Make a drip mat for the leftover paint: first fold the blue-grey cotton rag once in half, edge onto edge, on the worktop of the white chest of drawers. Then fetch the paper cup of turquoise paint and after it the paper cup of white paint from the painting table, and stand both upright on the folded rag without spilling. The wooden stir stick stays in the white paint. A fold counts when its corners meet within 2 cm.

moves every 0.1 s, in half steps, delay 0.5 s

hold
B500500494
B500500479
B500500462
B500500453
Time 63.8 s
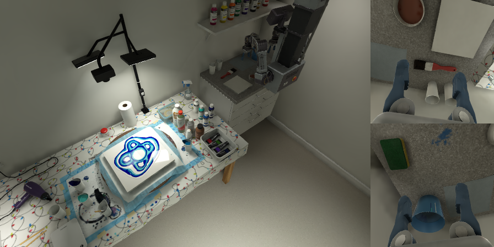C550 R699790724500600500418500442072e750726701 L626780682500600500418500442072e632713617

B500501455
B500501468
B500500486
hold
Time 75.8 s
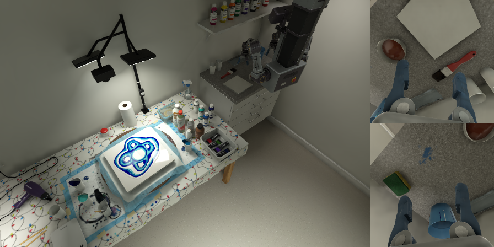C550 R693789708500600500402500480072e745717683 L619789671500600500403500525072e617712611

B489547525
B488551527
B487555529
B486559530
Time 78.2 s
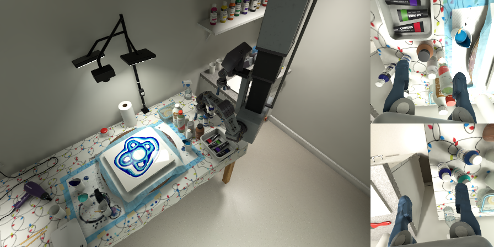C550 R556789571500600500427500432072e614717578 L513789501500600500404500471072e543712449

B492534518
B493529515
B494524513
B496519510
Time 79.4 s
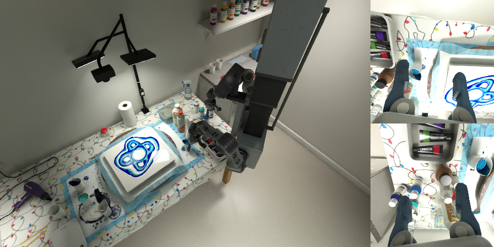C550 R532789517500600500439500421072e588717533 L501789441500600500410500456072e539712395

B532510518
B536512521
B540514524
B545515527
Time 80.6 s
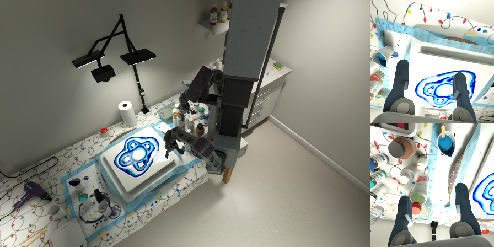C550 R481789508500600500452500412072e534717533 L462789428500600500418500442072e507712388

B568524540
B569524540
B568524540
B567523540
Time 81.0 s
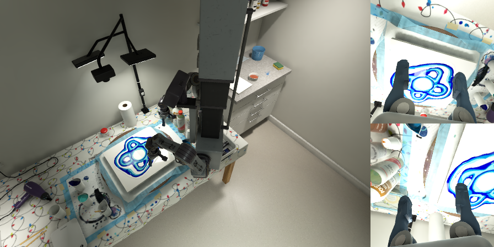C550 R446789496500600500463500407072e496717527 L437789414500600500425500434072e486712380

B566523539
B565523538
B563522537
B561521536
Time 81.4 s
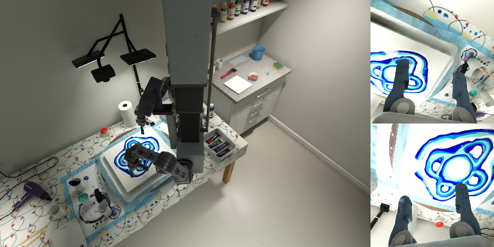C550 R410789479500600500474500403072e455717515 L410789397500600500434500425072e463712369

B558520534
B555518532
B551517530
B547516527
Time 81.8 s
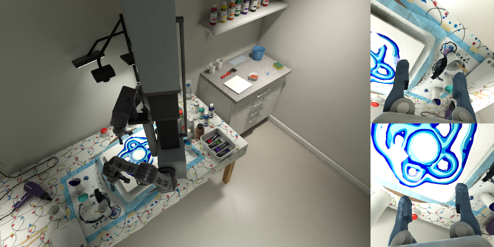C550 R376789458500600500486500401072e417717499 L386789376500600500444500417072e442712355

B543514525
B538513523
B533511520
R502500500 B528509516
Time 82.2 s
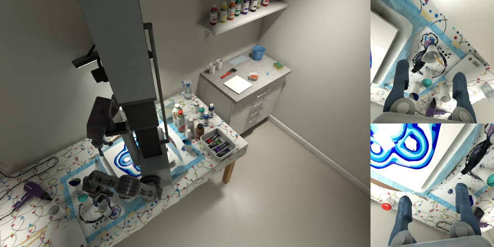C550 R349789436500600500497500400072e385717482 L368789356500600500453500412072e426712341

B523507513
B517506510
B512504507
B506502504
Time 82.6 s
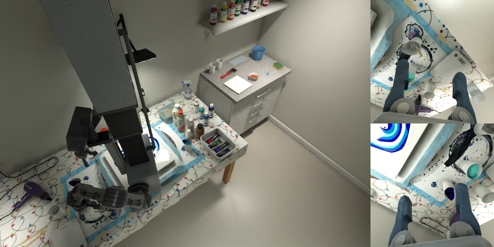C550 R330789418500600500505500400072e363717467 L355789340500600500460500408072e415712329

hold
hold
hold
hold
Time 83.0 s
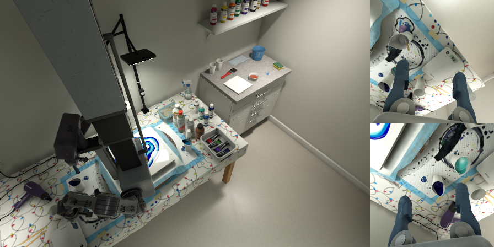C550 R321789408500600500509500400072e352717458 L349789330500600500464500407072e409712322

R497524483500502500500 L494514509500520500500e486506489
R494546464 L491528519500540500500e473512481
R492562452500504500500 L488536524500554500500e463516481
R492564450 L486538524500558500500
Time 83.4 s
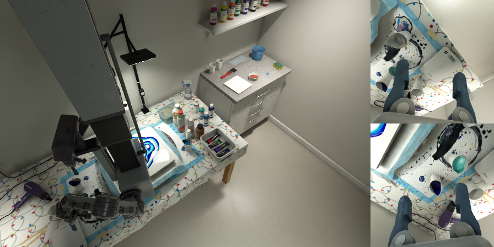C550 R320789406500600500510500400072e350717456 L349789329500600500464500407072e408712321

R492566452498504500500 L487538526500558500500
R490566450498504502500 L485538526500558500500
R490566450498504502500 L485538526500558500500
R490566450500504502500 L485538526502558500500
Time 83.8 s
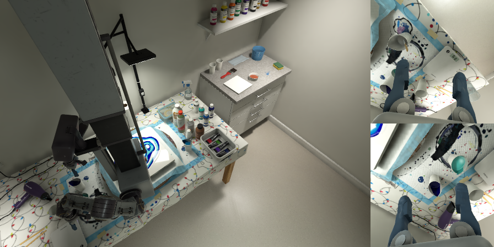C550 R319793404500600500509500400072e347718454 L348791331500600500454500411072e406713320

R492566450500504500500 L487538526502558500500
R492566450498504500500 L487538526502558502500
R492566450498504502500 L487538526500556502500
R492562452498504502500 L488536524500554500500
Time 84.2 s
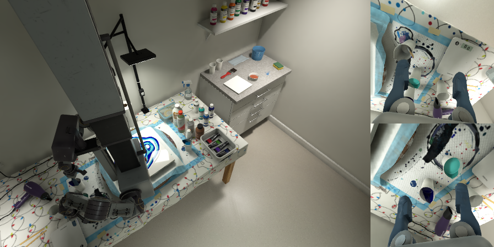C550 R318805395501600501506500400072e340722444 L345798335500600499425500433072e399715320

R494544466 L491524515500536500500
hold
hold
L500500502
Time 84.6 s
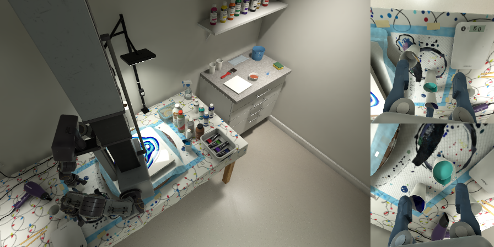C550 R316817386501600501504501400072e334729433 L343805340500600500406500465072e393716324

hold
R500506500500502500500
R500534500500512500500
R500564500500520500500
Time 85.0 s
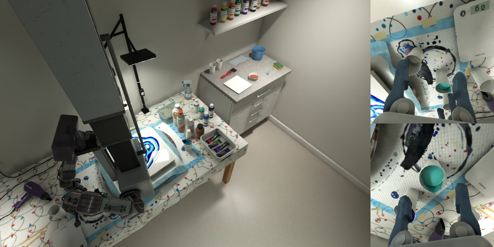C550 R315825379500600500502500400072e331735425 L341810343500600499401500489072e389718327

R500576500500518500500
R500572502500512500500
R500566502
R500560500
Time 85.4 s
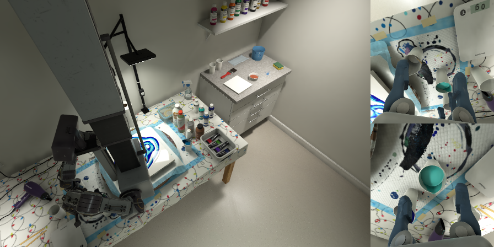C550 R315826379500600500501500400072e331735426 L341810343500600500401500489072e388718327

R500544500
R502524500
R500510500
hold
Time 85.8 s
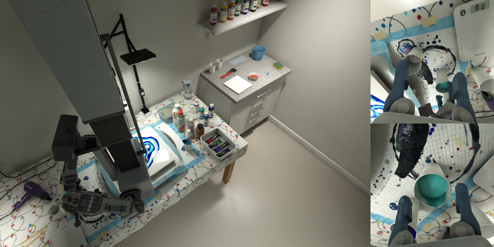C550 R315839379500600500491500400072e327742422 L341810343500600500401500489072e389718327

L500500500500502500500
hold
R500500500500500500481
hold
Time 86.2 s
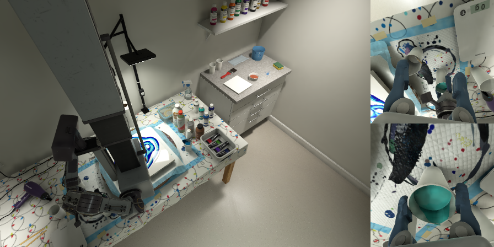C550 R315846379500600500491500400072e325748420 L341810343500600500401500489072e389718327

hold
hold
hold
hold
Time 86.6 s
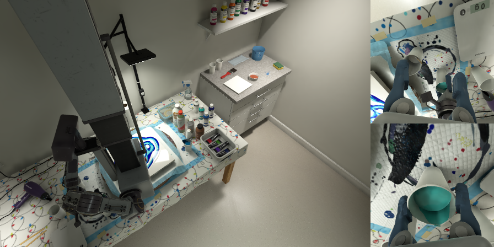C550 R315847379500600500491500400072e325748420 L341810343500600500400500490072e389718327

hold
hold
R500500500500500500495
hold
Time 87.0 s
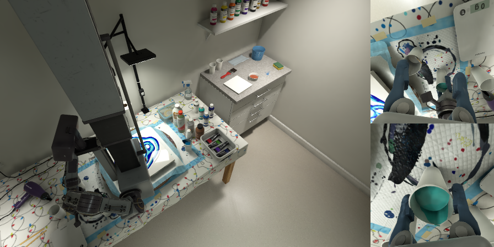C550 R315847379500600500491500400059e325748420 L341810343500600500400500490072e388718327

hold
hold
hold
hold
hold
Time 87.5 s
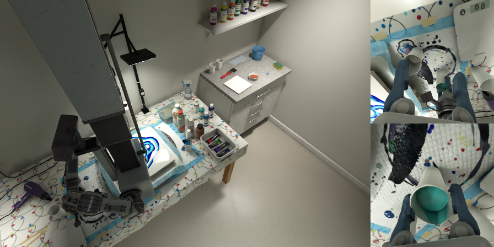C550 R315847379500600500491500400056e325748420 L341810343500600500400500490072e388718327

R500496500
R500488500
R500478500
R500464500
R500450500500498500500
R500434500
R500420500500496500500
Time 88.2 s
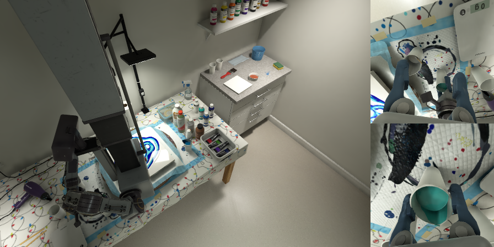C550 R315847379500600500491500400056e325748420 L341810343500600500400500490072e389718327

R500412502500494500500
R498406502500492500500
R497402506500492500500
R494402509500492500500
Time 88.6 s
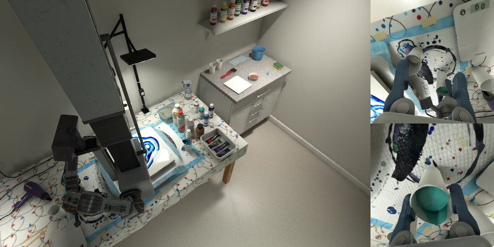C550 R315841379500600500491500400056e326744422 L341810343500600500400500490072e389718327

R491404517500490500500
R487408526502490500500e528462535
R481414537502490498500e528466539
R475420549500490498500
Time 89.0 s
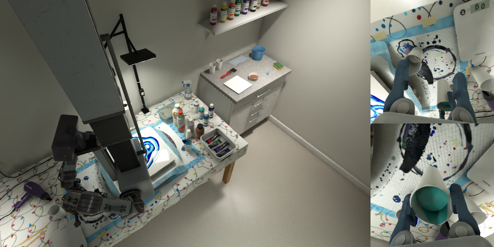C550 R315825380500600500495500400056e331735426 L341810343500600500400500490072e389718327

R470426558500490500500
R467432563500490500500
R466436569502492500500
R465438571502492500500 L503502505
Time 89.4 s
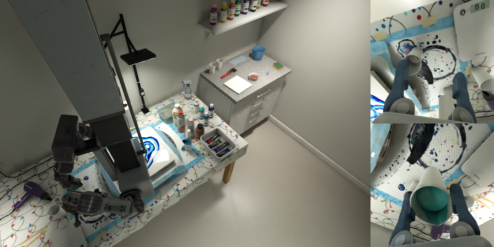C550 R314808382500600499500499400056e337726432 L341810343500600500400500490072e389718327

R466442569500492500500 L514520525
R466446565500492500500 L526538549
R472456556502492500500 L533550567
R478464545 L536554571
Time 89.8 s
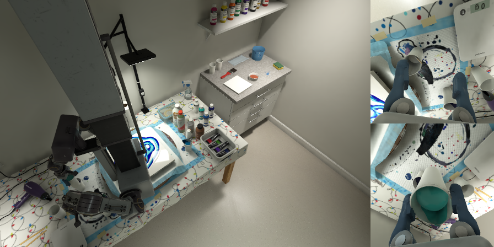C550 R309794392500600499507499400056e342720440 L341810343500600500400500490072e389718327

R485476530502496500500 L538554572e460522530
R489484518 L537552567e462524530
L524536547e474516522
L512516522
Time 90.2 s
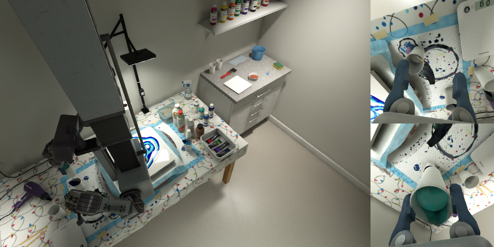C550 R303784404500600499512499401056e348717446 L343813347500600500400500490072e387718328

hold
hold
hold
L500534502500498500500
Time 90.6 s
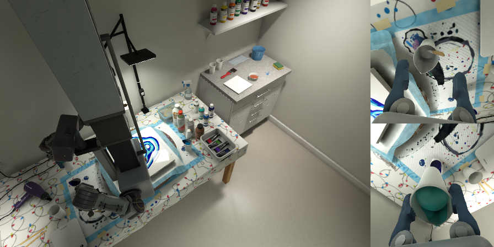C550 R300779411500600500515500401056e350715446 L350823360500600499400500490072e380722334

L500566502
L499580504
L500572502
L500564500
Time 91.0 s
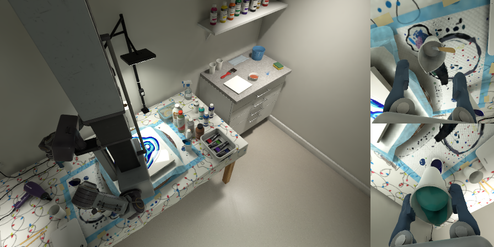C550 R299778411500600500515500401056e351715446 L352825363500600500400500490072e379723336

L500558500
L500542500e474536500
L500524500e483524491
L500510498
